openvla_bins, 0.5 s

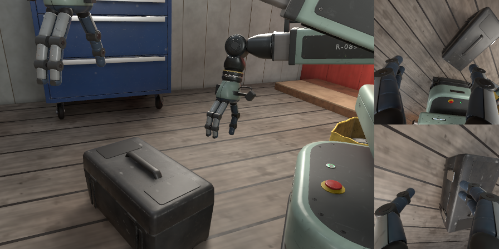R 105 19 864, -15 97 16, -63 3 -77, 89, tips 0 -53 147, 12 53 147, -12 53 147. L -188 -100 501, -3 92 38, 25 -36 90, 126, tips 0 75 145, 12 -74 147, -12 -74 147. Camera 613, 3 -93 -38

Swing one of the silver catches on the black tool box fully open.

113 184 130 112 146 141 202 128 128 128 128 128 128 128 128 128 128 128 128 128 128 128 255 128 128 128 128 128 128 128 128 128
